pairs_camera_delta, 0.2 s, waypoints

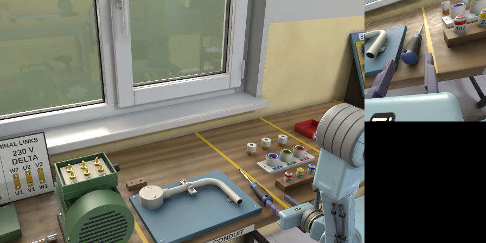R 299 224 990, -42 -35 84, 91 -16 38, 53. Base. Camera 651, 1 -91 -42

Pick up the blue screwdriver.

position x=-1 y=+8 z=+9 rotation rx=+0.0 ry=-0.5 rz=-0.2 | base forward=+0 left=+0 turn_left=+0.0
